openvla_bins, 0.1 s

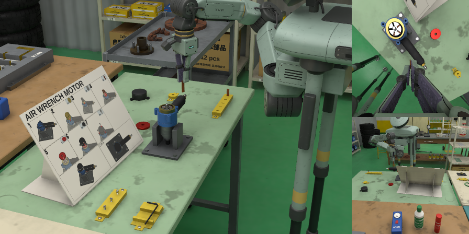R 30 -137 1801, 1 89 45, -52 -38 77, 2. Base. Camera 905, -1 -89 -45

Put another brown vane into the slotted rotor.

117 133 111 127 115 121 0 128 128 128
